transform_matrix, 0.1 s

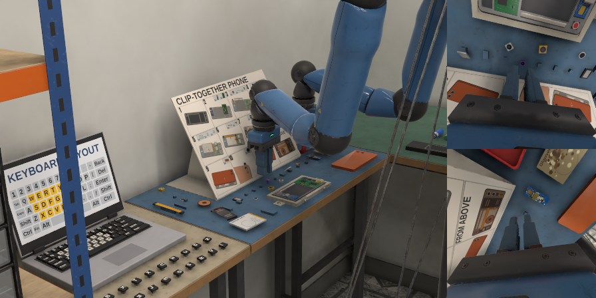R 453 -165 60, 0 0 -100, -78 -62 1, 13. L 460 31 40, 0 0 -100, -2 100 0, 16. Base. Camera -528 1428 706, 60 -73 -33, -78 -62 -3
right matrix: 0.622 -0.783 -0.004 0.453 -0.783 -0.622 -0.004 -0.165 0.000 0.006 -1.000 0.060; gripper: 0.013
left matrix: -1.000 -0.017 0.000 0.460 -0.017 1.000 -0.002 0.031 0.000 -0.002 -1.000 0.040; gripper: 0.016
base: 0.000 0.000 0.000

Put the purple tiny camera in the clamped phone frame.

right matrix: 0.622 -0.783 -0.005 0.453 -0.783 -0.622 -0.004 -0.165 0.000 0.006 -1.000 0.060
left matrix: -1.000 -0.008 0.002 0.461 -0.008 1.000 0.002 0.030 -0.002 0.002 -1.000 0.036
